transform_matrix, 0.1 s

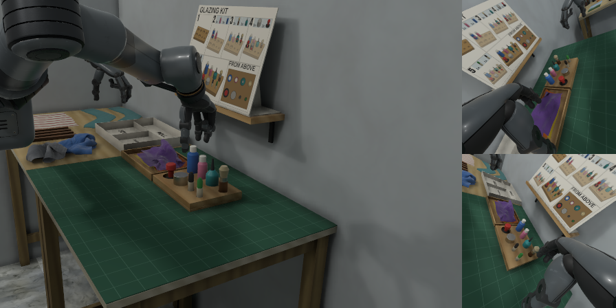R 461 -245 228, -1 0 -100, 82 57 0, 80, tips 17 -1 124, 28 95 124, 6 95 124, -13 40 67. L 439 277 239, 0 0 -100, -76 65 0, 80, tips 17 1 123, 28 -95 125, 6 -95 124, -13 -40 66. Base. Camera -39 -1109 531, 55 77 -32, 82 -56 5
right matrix: -0.572 0.820 -0.007 0.461 0.820 0.572 0.002 -0.245 0.006 -0.005 -1.000 0.228; gripper: 0.080; thumb: 0.017 -0.001 0.124; index: 0.028 0.095 0.124; middle: 0.006 0.095 0.124; ring: -0.013 0.040 0.067
left matrix: -0.646 -0.763 -0.001 0.439 -0.763 0.646 0.001 0.277 0.000 0.001 -1.000 0.239; gripper: 0.080; thumb: 0.017 0.001 0.123; index: 0.028 -0.095 0.125; middle: 0.006 -0.095 0.124; ring: -0.013 -0.040 0.066
base: 0.000 0.000 0.000

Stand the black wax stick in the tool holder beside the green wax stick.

done
